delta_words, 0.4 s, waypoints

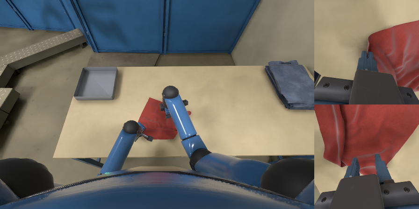R 61 785 390, 0 100 4, -20 -4 98, 38. L -104 854 283, 7 98 20, 61 -20 76, 3. Base. Head 0 60. Camera 1685, 0 87 50, 100 0 0

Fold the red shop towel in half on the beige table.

R left 38 down 11 away 20 tipnear 2 ccw 8 tipright 1 L up 2 away 2 tipnear 5 cw 10 tipleft 5 open 2 B500500500 E499500
